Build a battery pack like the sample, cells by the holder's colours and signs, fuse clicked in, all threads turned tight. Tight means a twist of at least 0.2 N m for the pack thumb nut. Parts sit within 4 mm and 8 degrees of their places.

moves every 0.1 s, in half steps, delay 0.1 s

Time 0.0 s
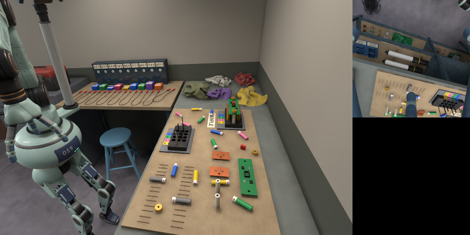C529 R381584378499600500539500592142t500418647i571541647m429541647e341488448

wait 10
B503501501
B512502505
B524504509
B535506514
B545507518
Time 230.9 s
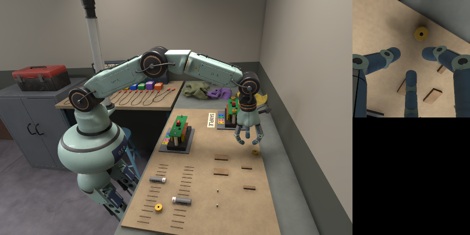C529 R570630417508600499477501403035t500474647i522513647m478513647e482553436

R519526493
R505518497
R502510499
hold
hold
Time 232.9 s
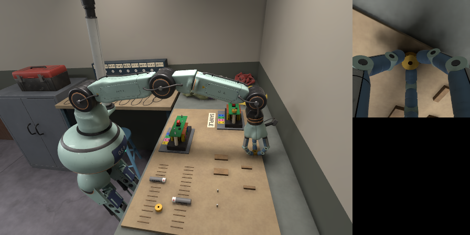C529 R573642415510600498477500403019t500482646i515509646m484509646e484563436

Rt500507497i492496496m508495496
R500498500
R500488500500498500500i493495496
R496476500500490500500
R475466504500454500500
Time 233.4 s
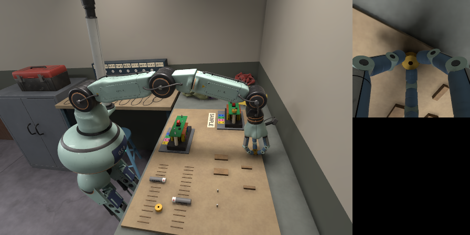C529 R573640415510600498478500402019t500482646i514509645m485509646e484563436

R453460508500418500500
R440460510500400500500t500508497i492495496m510493495
R435464512500392500500t500509496i490494495m511493494
R435468512498392501500t500510495i489493494m512492493
R435468512498392501500
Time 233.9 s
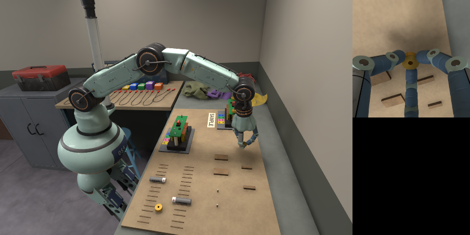C529 R560630418509599506557500418018t500482646i514508645m485509646e476539435

R435470512501392502500
R433472513501390502500t500510496
R433474513498390501500
R433474513498392501500
R433472513499390503500
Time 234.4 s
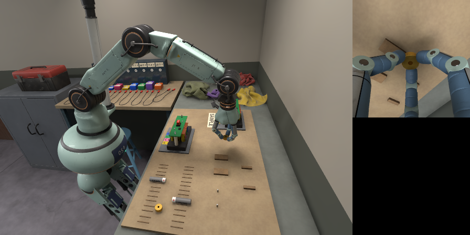C529 R541622422500600510600499505018t500482646i514508645m485509646e467522436

R434472515499390503500
R434474515499392503500
R431476514498392501500
R431476514498392501500
R431474514499390503500
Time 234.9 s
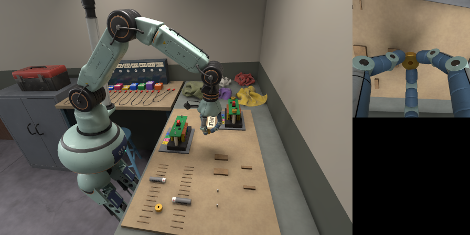C529 R522615425492600504548500588018t500482646i514508645m485509646e456509441

R432476516499392503500
R432478516500392500500
R429478515500392500500
R428478513498390501500
R429482515498392501500
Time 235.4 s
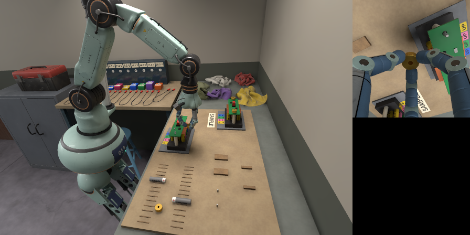C529 R503609429492600495450501587018t500482646i514508645m485509646e440497446

R431486514499394503500
R443498511499414503500i490493495
R462510508500442500500
R482516504500470500500
R496514500t501509496i492494496m509493495
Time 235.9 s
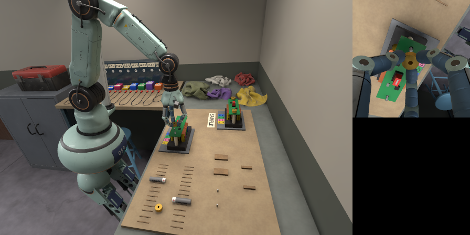C529 R489608432498600490404501528018t500482646i514508646m485509646e425489450

R500508500t501507497i494496497m507494496
hold
R500500500
Rt501508497
R502502499500502500500
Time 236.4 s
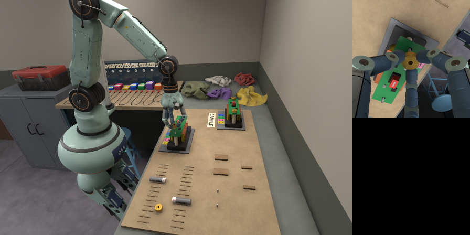C529 R489610432498599490404500526019t500482646i515508646m485509646e426489450

R500508496504518500500
R498516492506534499500
R499520494504526500500
R501520497502510499500
R500518500
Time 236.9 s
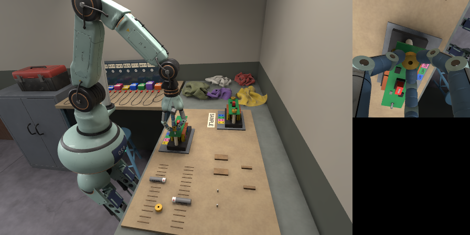C529 R489614431497600494410500543019t500482646i515508646m485509646e429491448

R498514501
R500512500
R500516500
Rt501510495i491494495m508493496
R500512500t501511495i490494495m508493496
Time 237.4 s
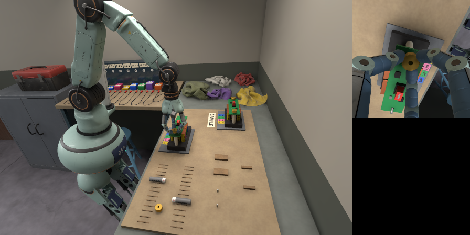C529 R489616431497600494410500543018t500482646i516508646m486509644e430491448

Rt501511494i489493494m508492496
Rt501511495
R500508500t501511495m508492497
R500500500t501511495
R500490500
